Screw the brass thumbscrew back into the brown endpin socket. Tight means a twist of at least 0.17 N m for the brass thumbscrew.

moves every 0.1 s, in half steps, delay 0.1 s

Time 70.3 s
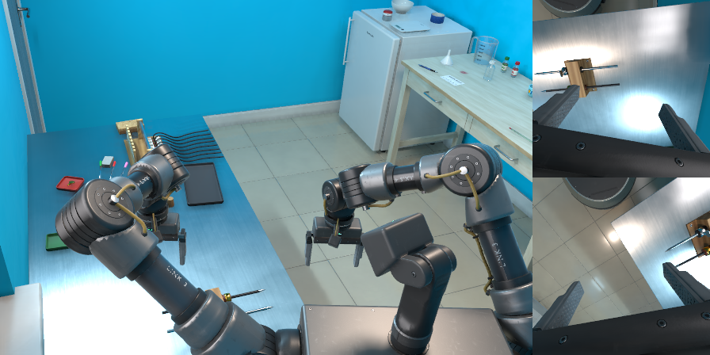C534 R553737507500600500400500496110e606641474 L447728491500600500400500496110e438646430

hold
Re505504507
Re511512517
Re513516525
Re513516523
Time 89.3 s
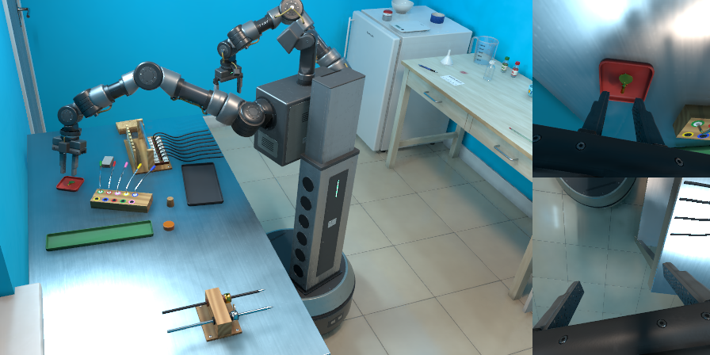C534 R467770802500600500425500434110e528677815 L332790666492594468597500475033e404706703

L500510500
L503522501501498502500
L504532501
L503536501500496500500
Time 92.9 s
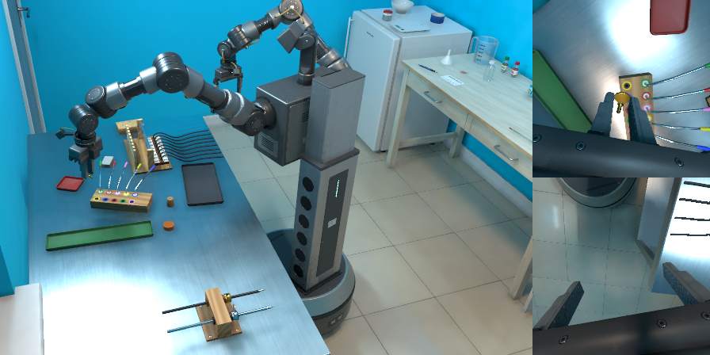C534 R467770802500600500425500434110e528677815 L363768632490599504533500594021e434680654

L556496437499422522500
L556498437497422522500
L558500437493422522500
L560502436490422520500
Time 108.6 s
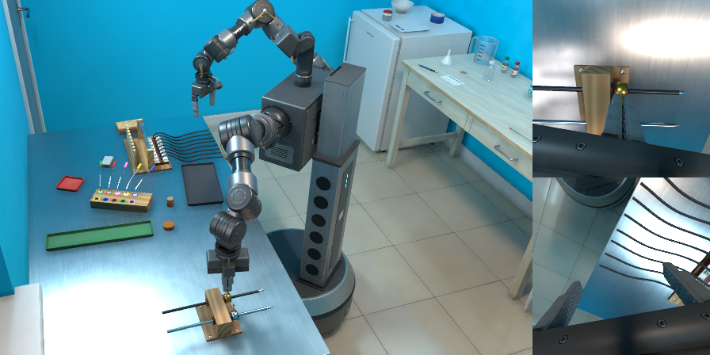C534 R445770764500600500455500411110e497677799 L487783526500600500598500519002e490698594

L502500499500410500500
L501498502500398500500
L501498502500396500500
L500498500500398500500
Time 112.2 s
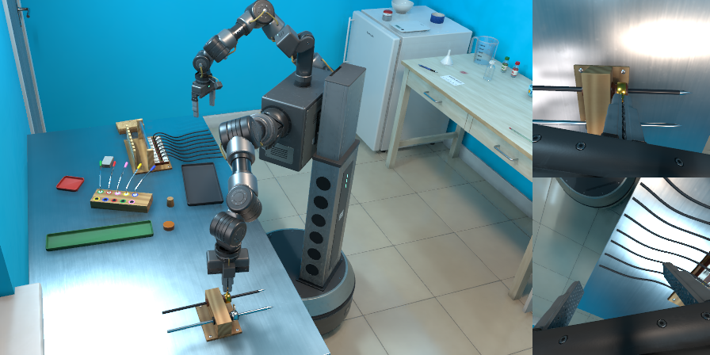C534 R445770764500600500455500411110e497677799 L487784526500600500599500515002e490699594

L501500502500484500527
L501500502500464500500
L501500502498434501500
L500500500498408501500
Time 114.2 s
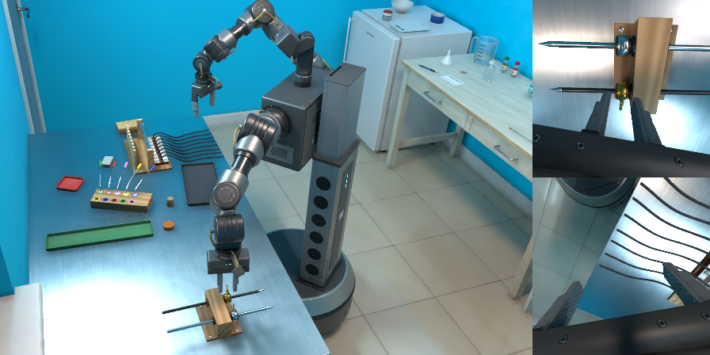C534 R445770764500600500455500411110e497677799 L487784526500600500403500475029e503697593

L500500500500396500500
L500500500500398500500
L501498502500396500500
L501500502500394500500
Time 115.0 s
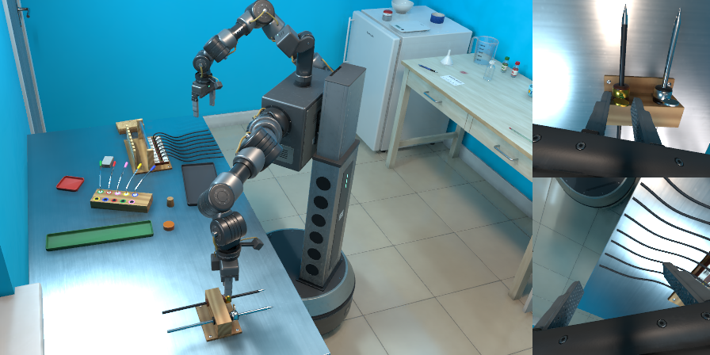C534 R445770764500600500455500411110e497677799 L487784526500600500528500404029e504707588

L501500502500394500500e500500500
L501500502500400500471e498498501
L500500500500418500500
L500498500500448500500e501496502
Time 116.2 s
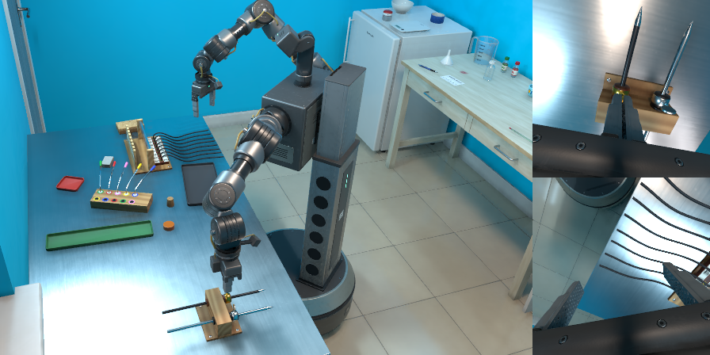C534 R445770764500600500455500411110e497677799 L487784526500600500525499403002e504700591

L501500502502606499500
L501500502500606500500
L501500502499606498500
L501500502501606497500
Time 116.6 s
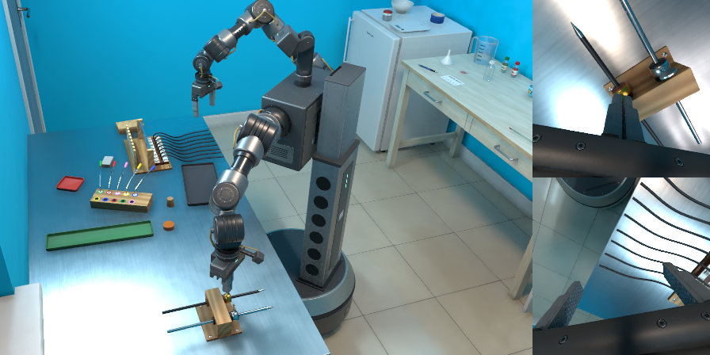C534 R445770764500600500455500411110e497677799 L487784526500600500447499415002e502696593

L501500502501606497500
L501500502499606498500
L501500502500606500500
L501500502499606498500
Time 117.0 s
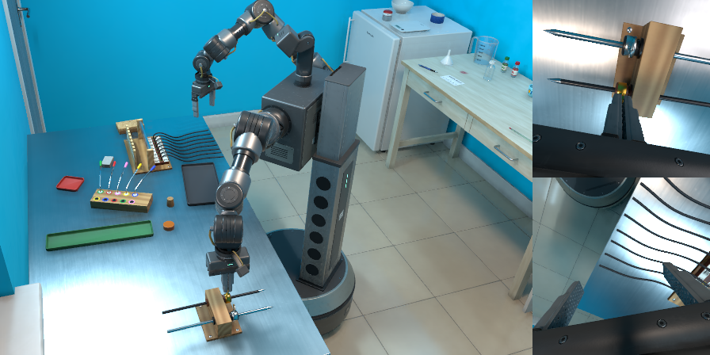C534 R445770764500600500455500411110e497677799 L487784526500600500402500479002e499694594

L501500502499606498500
L501500502499604498500
L501500502500604500500
L501500502500604500500
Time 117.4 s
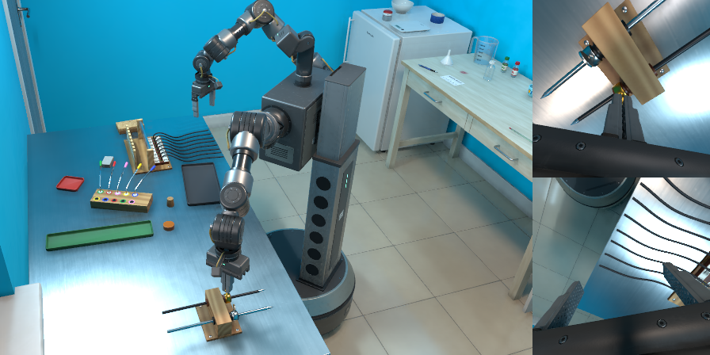C534 R445770764500600500455500411110e497677799 L487784526500600500418500557002e496694595

L501500502499608498500
L501500502499606498500
L501500502500604500500
L501500502500606500500
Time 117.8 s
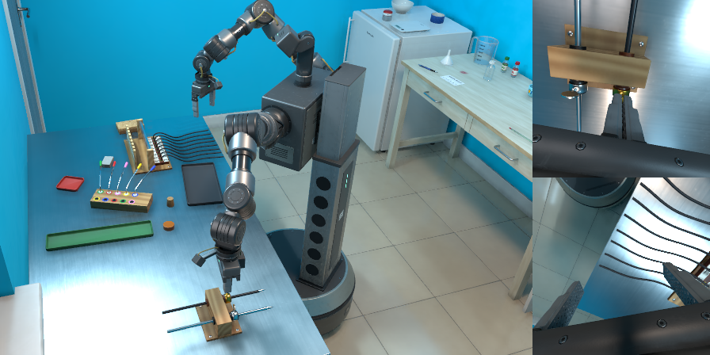C534 R445770764500600500455500411110e497677799 L487784526500600500483500599002e492695595

L501500502500606500500
L501500502500606500500e494506500
L501500502500606500500e501498502
L501500502500604500500e501496502
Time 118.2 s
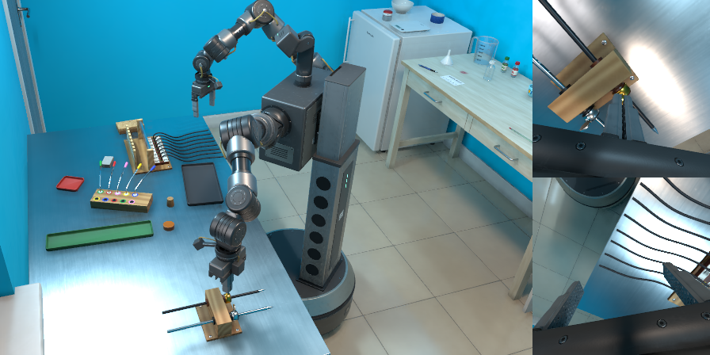C534 R445770764500600500455500411110e497677799 L487784526500600500560500580002e490698594

L501500502500596500500
L501500502500580500500
L501500502500546500500
L501500502500516500500
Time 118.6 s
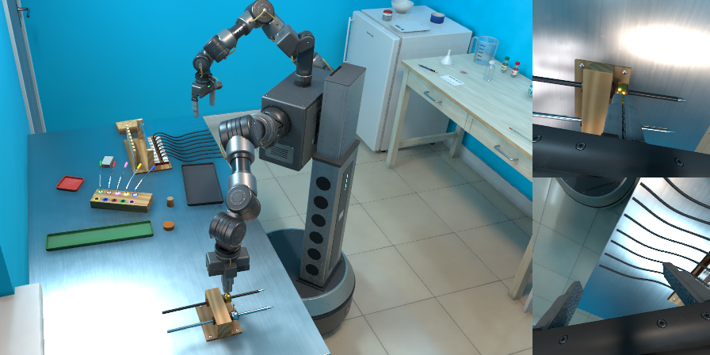C534 R445770764500600500455500411110e497677799 L487784526500600500597500522002e489698594

hold
hold
L501500502500484500527
L501500502500464500500
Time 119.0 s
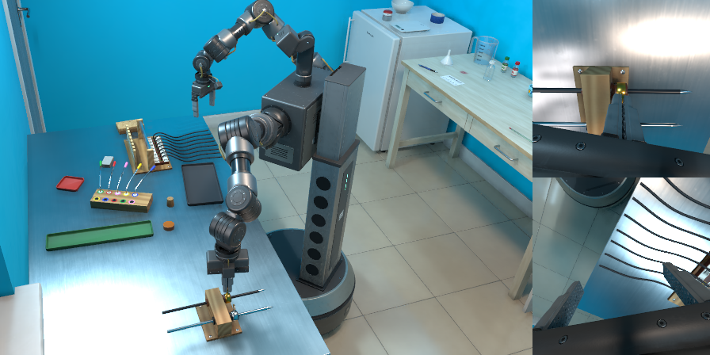C534 R445770764500600500455500411110e497677799 L487784526501600500599499515002e489699594

L501500502499434503500
L501500502499408503500
L500498500500396500500
L499500498500394500500
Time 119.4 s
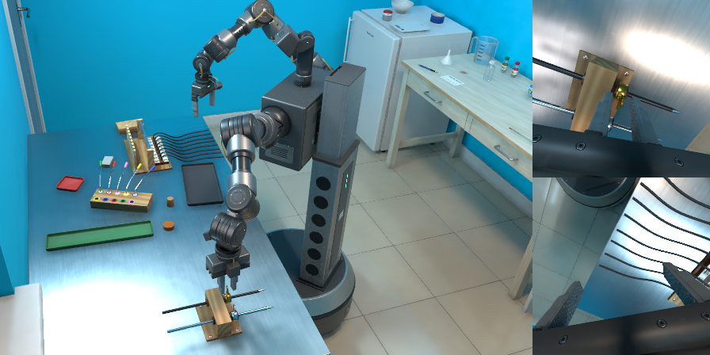C534 R445770764500600500455500411110e497677799 L487784526500600500582500557029e491696594

L499500498498394501500
L500498500500396500500
L500498500500396500500
L500498500500396500500
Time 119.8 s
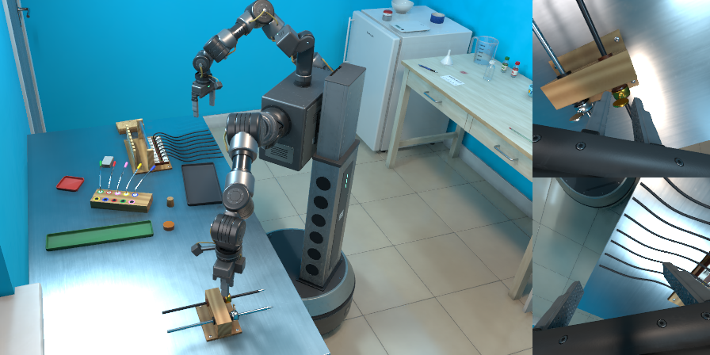C534 R445770764500600500455500411110e497677799 L487784526500600500516500599029e494694595

L500500500499396498500
L500500500499396498500
L500498500500396500500
L500498500498396501500
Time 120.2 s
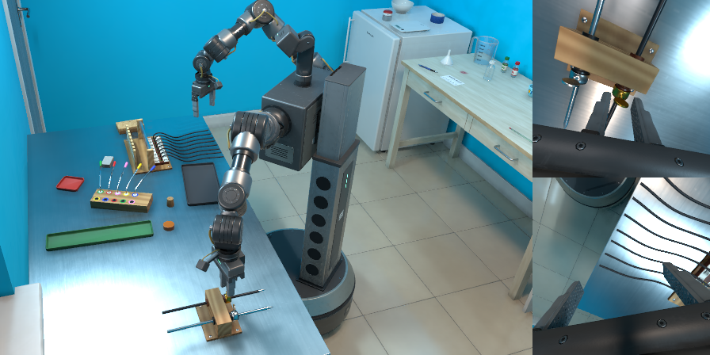C534 R445770764500600500455500411110e497677799 L487784526500600500441500581029e497694595

L500500500500396500500
L501500502500396500500
L500500500500396500500
L500500500500394500500
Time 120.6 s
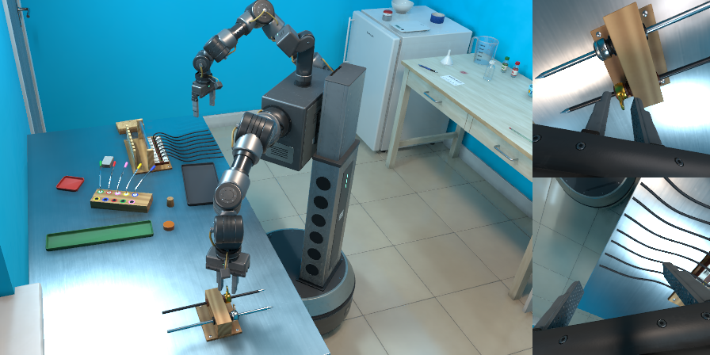C534 R445770764500600500455500411110e497677799 L487784526500600500401500515029e501696593

L500500500500394500500
L500500500500398500500
L500500500500396500500
L501500502502394499500
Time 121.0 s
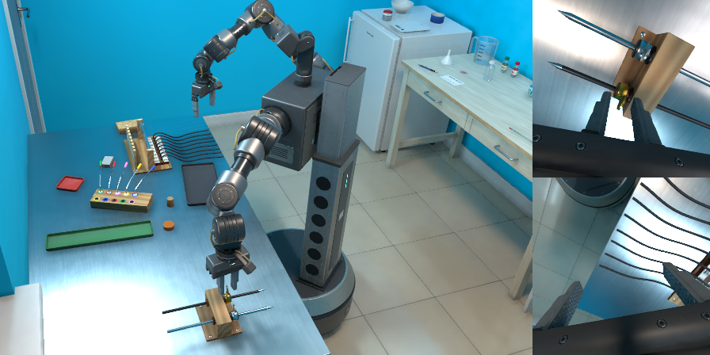C534 R445770764500600500455500411110e497677799 L487784526500600500420499439029e504699591

L500498500500396500500
L500500500500398500500
L501500502500396500500
L501500502502394499500
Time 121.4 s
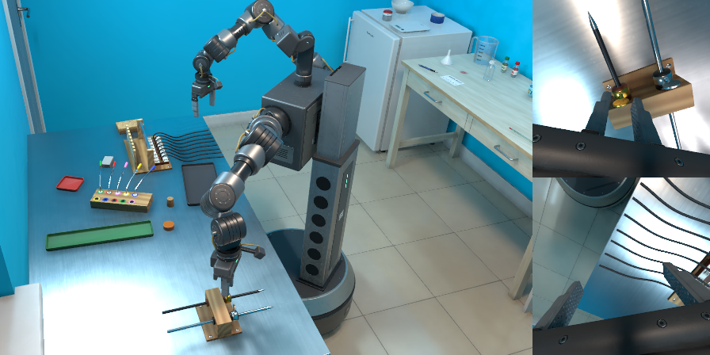C534 R445770764500600500455500411110e497677799 L487784526500600500488500401029e505704589

L500500500502396499500e492518494
L500500500500396500500e495506498
L501498502500396500500e500502500
L501498502500400500471e500500500
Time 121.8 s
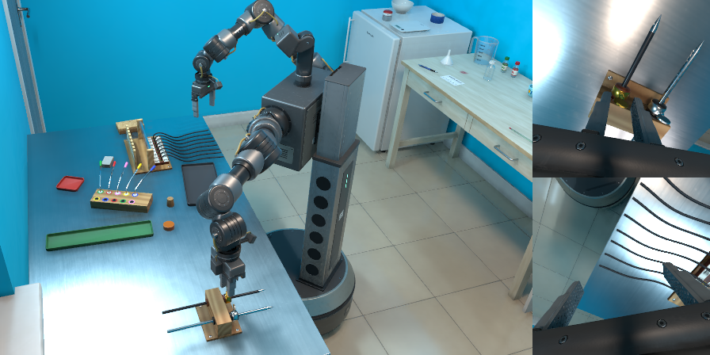C534 R445770764500600500455500411110e497677799 L487784526500600500563500422029e504708588

L502500499500418500500e498498501
L500500500500448500500
L500500500500510500500
L500500500500568500500
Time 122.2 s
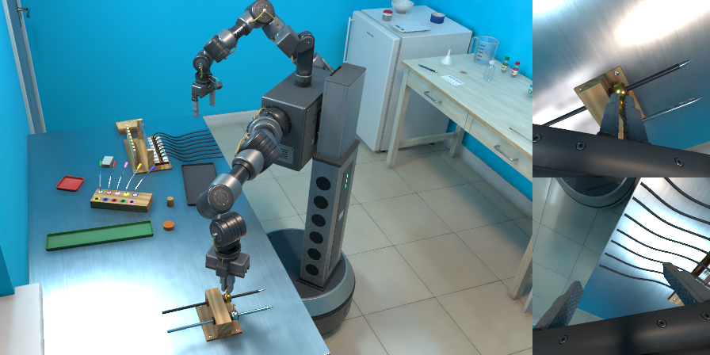C534 R445770764500600500455500411110e497677799 L487784526500600500596500471003e504708588

L500500500500596500500
L500500500500604500500
L500500500500606500500
L500500500500608500500
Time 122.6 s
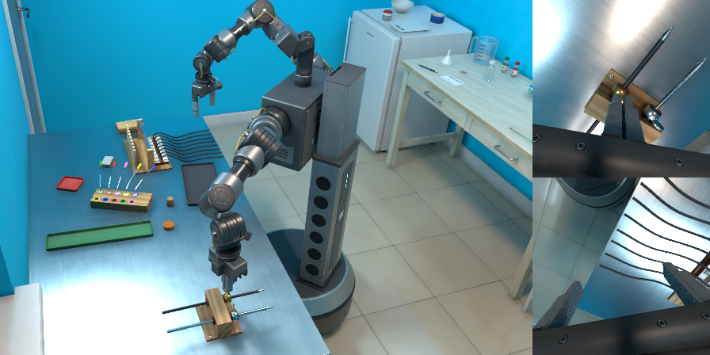C534 R445770764500600500455500411110e497677799 L487784526500600500561500421002e504704589

L500500500500606500500
L500500500500606500500
L500500500500604500500
L498500501500606500500
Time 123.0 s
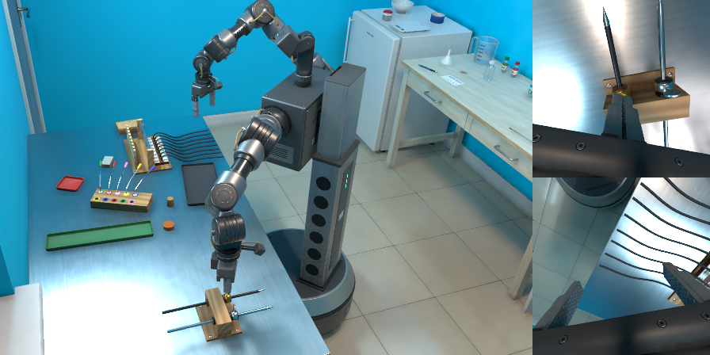C534 R445770764500600500455500411110e497677799 L487784526500600500485500401002e504699592

L499500503499608498500
L499500503499606498500
L501500502501604497500
L501500502501606497500
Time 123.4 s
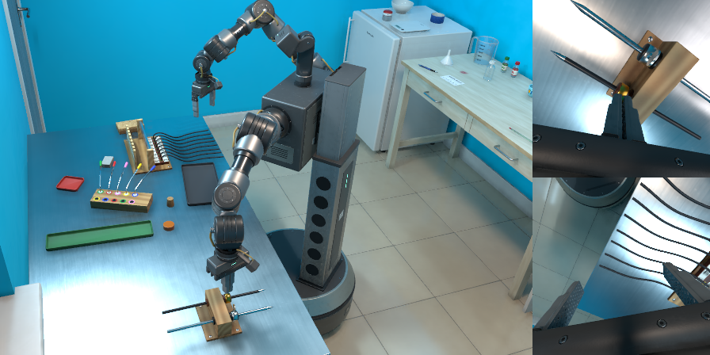C534 R445770764500600500455500411110e497677799 L487784526500600500418499443002e501696593

L501500502500604500500
L501500502500606500500
L501500502499606498500
L501500504499606498500
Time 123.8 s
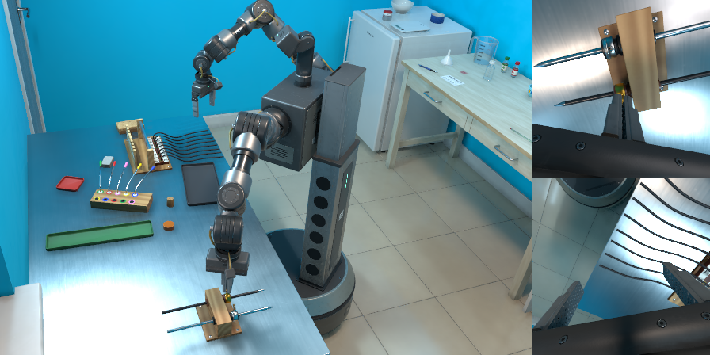C534 R445770764500600500455500411110e497677799 L487784526500600500402500519002e498694595

L501500504500604500500
L501500504500606500500
L501500502500606500500
L501500502500606500500
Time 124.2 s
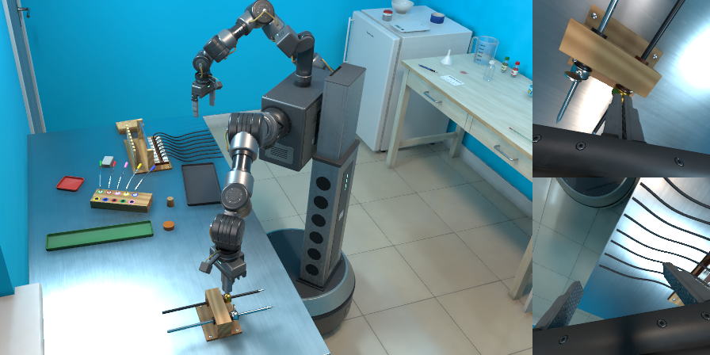C534 R445770764500600500455500411110e497677799 L487784526500600500446500584002e494694595

L501500502499604498500
L503500501499606498500
L503500501500604500500
L503500501500606500500e493508498
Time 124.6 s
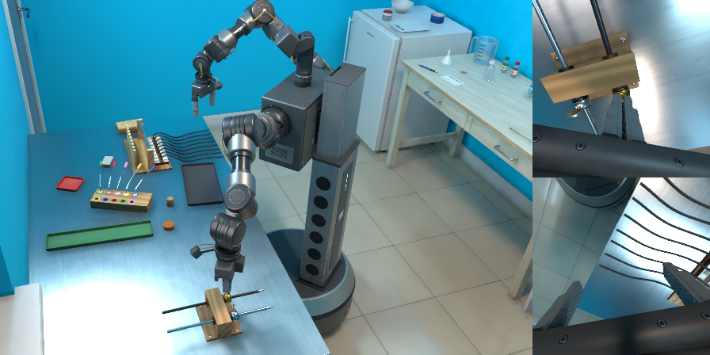C534 R445770764500600500455500411110e497677799 L487784526500600500523500597002e491697594

L503500501499606498500e496502499
L503500501500604500500e498500501
L500500500500596500500e500500500
L500500500500578500500
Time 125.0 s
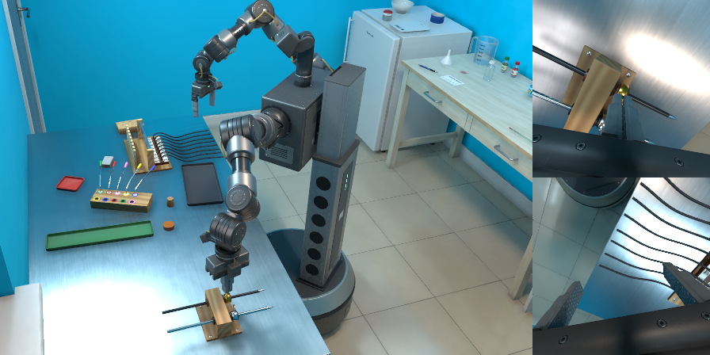C534 R445770764500600500455500411110e497677799 L487784526500600500586500551002e490698594

L500500500500546500500
hold
hold
L500500500498484501527
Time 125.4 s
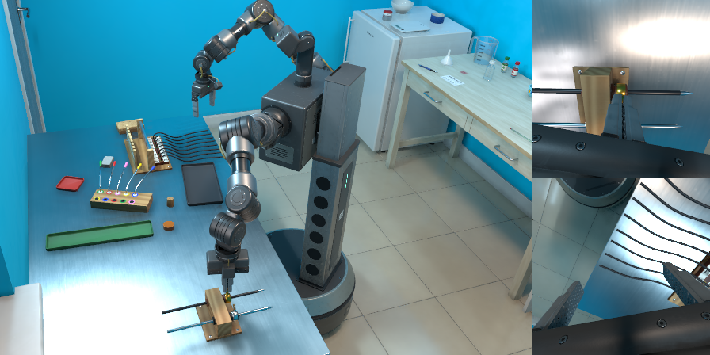C534 R445770764500600500455500411110e497677799 L487784526500600500599500515002e489698594

L500500500498466501500
L500500500500436500500
L502500499500408500500
L502500499498396501500
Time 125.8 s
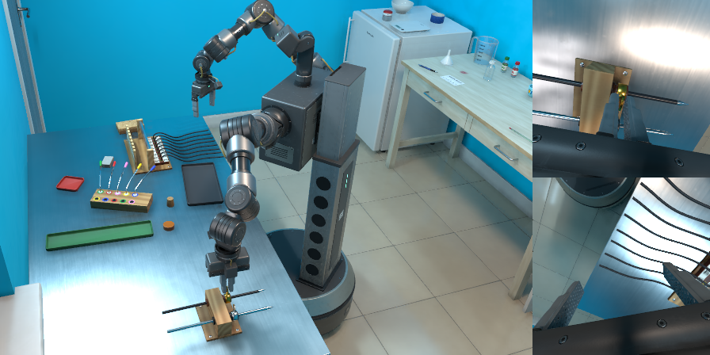C534 R445770764500600500455500411110e497677799 L487784526500600500591500541016e490697594

L500500500498396501500
L500498500500398500500
L500498500500396500500
L500498500500394500500
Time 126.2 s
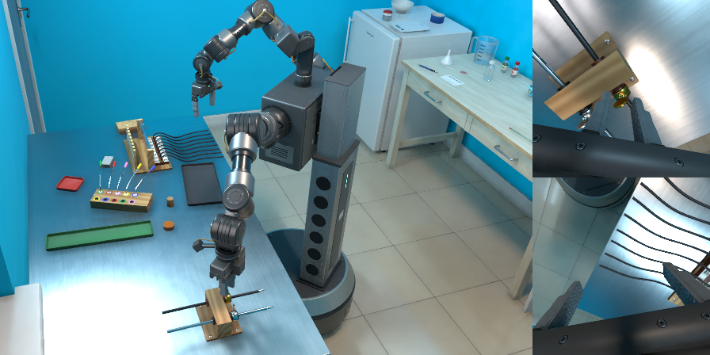C534 R445770764500600500455500411110e497677799 L487785526500600500536500593029e494695595

L500500500500394500500
L501500502500398500500
L500498500499396498500
L502498499499396498500
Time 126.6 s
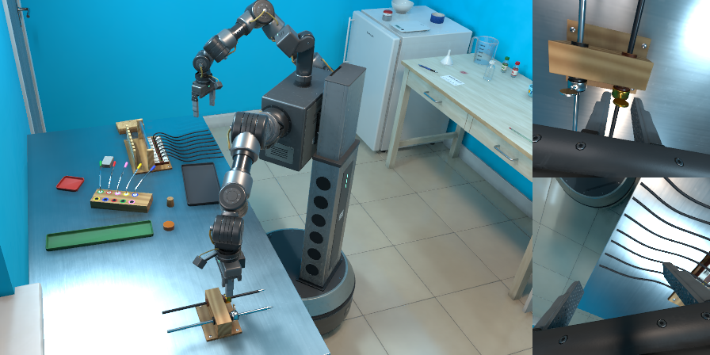C534 R445770764500600500455500411110e497677799 L487785526500600500458500591029e497694595

L502500499500396500500
L500500500500396500500
L500500500500396500500
L500500500500396500500
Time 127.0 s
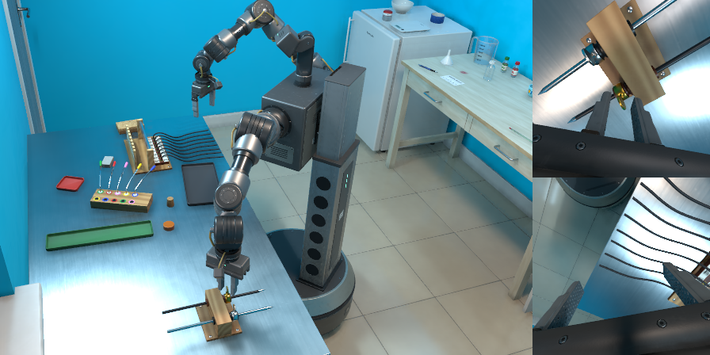C534 R445770764500600500455500411110e497677799 L487784526500600500406500533029e501696593

L500500500499396498500
L501500502499396498500
L500500500500396500500
L500498500500398500500
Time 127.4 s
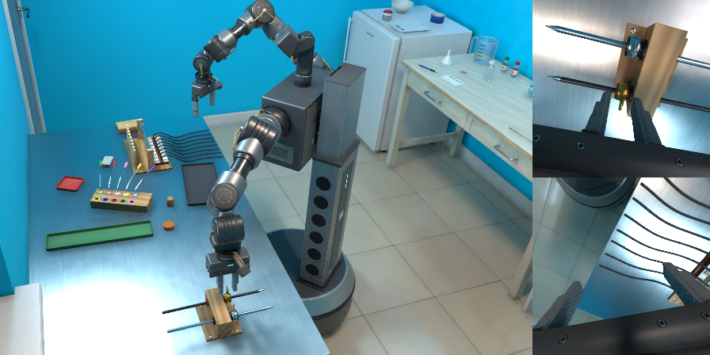C534 R445770764500600500455500411110e497677799 L487785526500600500410500455029e503699592

L500500500500394500500
L500500500500394500500
L501500502500396500500
L501500502500398500500
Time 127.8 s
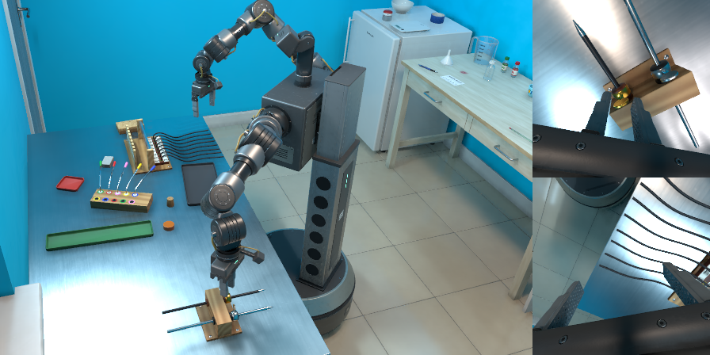C534 R445770764500600500455500411110e497677799 L487784526500600500469500405029e505704589

L501500502500394500500
L500500500500396500500e494510496
L500500500500396500500e496496501
L501498502500396500500e496496501
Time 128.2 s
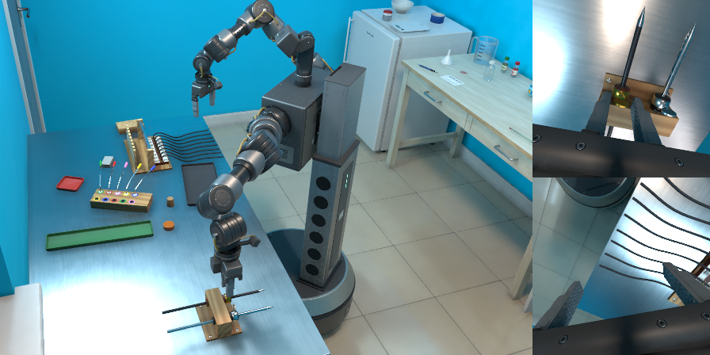C534 R445770764500600500455500411110e497677799 L487785526500600500546500411029e505708588

L501498502500400500471e498500501
L500500500501418502500e500500500
L500500500501448502500
L500500500500508500500
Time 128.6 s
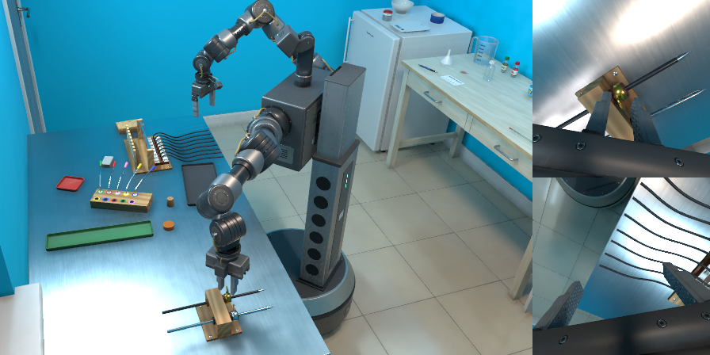C534 R445770764500600500455500411110e497677799 L487785526500600500593500464022e504708588

L500500500500566500500
L500500500500596500500
L500500500500606500500
L500500500500606500500
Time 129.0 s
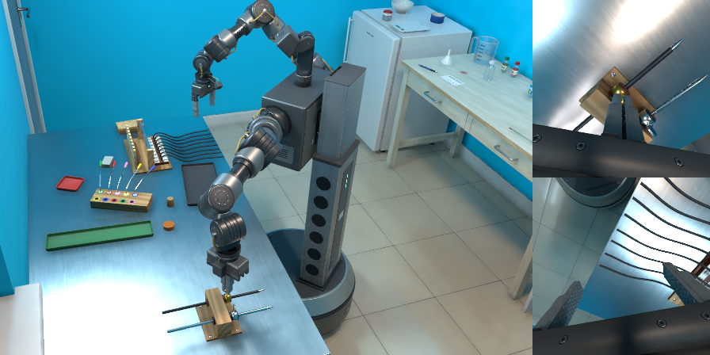C534 R445770764500600500455500411110e497677799 L487785526500600500575500434002e504705589

L500500500500604500500
L500500500500606500500
L500500500500606500500
L500500500499606498500
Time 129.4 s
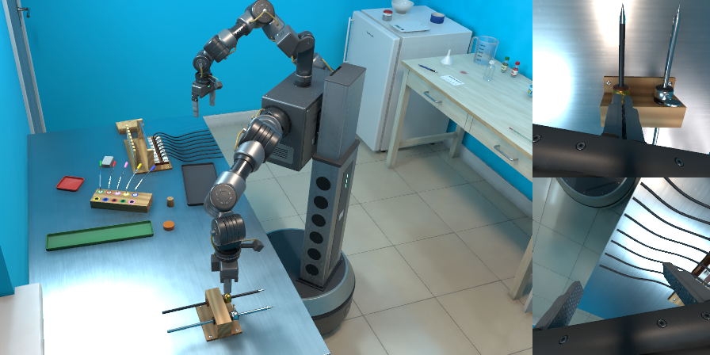C534 R445770764500600500455500411110e497677799 L487785526500600500505500400002e504700591

L501500502499606498500
L501500502502606499500
L501500502501604497500
L501500502499606498500
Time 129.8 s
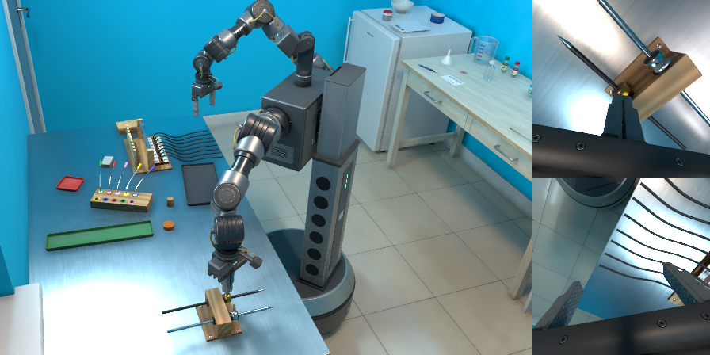C534 R445770764500600500455500411110e497677799 L487785526499600500431499427002e502696593

L501500502499606498500
L501500502499606498500
L501500502499604498500
L501500502499606498500
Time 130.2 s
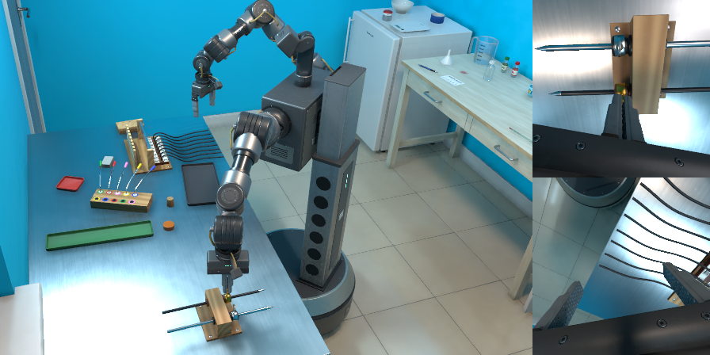C534 R445770764500600500455500411110e497677799 L487785526500600500400500500002e499695594

L501500502499604498500
L501500502500604500500
L501500502500606500500
L501500502500606500500
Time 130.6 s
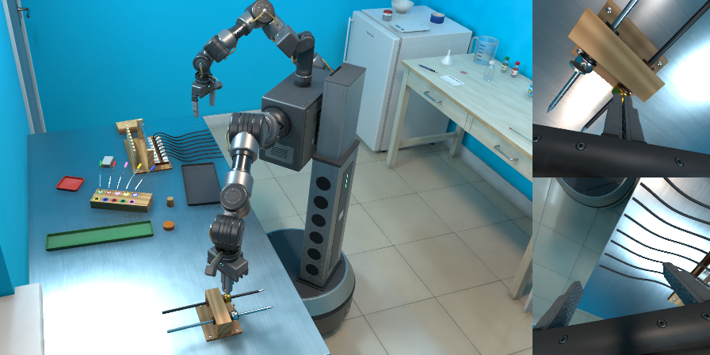C534 R445770764500600500455500411110e497677799 L487785526500600500430500572002e495695595

L501500502500606500500
L501500502498604501500
L501500502498604501500
L501500502500606500500
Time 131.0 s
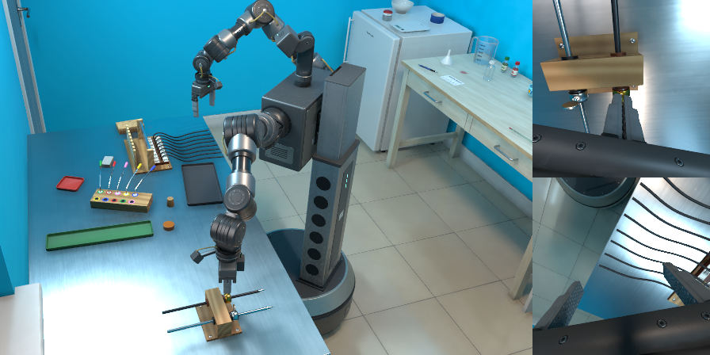C534 R445770764500600500455500411110e497677799 L487785526500600500504500600002e492696595

L501500502500608500500e493506498
L501500502500606500500e498500501
L501500502500602500500e498500501
L501500502500594500500e498500501
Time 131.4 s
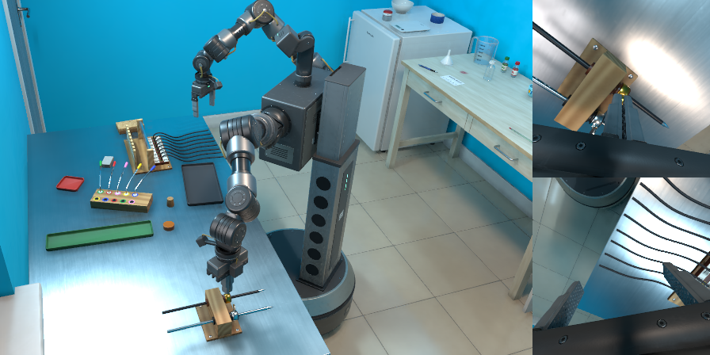C534 R445770764500600500455500411110e497677799 L487785526500600500575500566002e490698594

L501500502500580500500
L501500502500546500500
L501500502500514500500
hold
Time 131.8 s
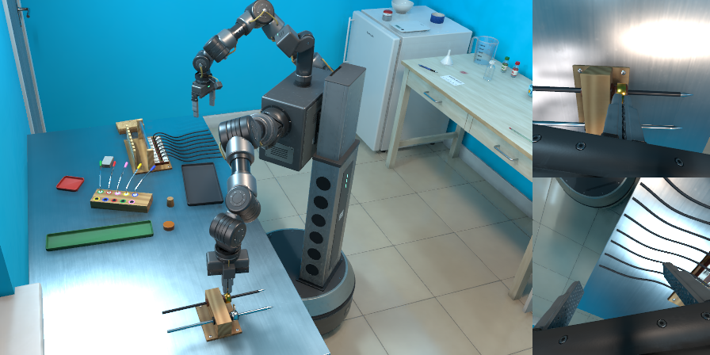C534 R445770764500600500455500411110e497677799 L487785526500600500599500516002e489698594

hold
L501500502500484500527
L501500502498464501500
L501500502498434501500
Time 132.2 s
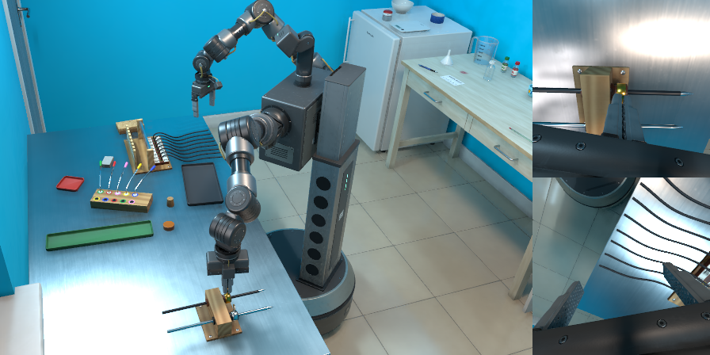C534 R445770764500600500455500411110e497677799 L487785526501600500598499519002e489698594

L500498500498408501500
L499498498501396502500
L499500498500396500500
L500500500500396500500
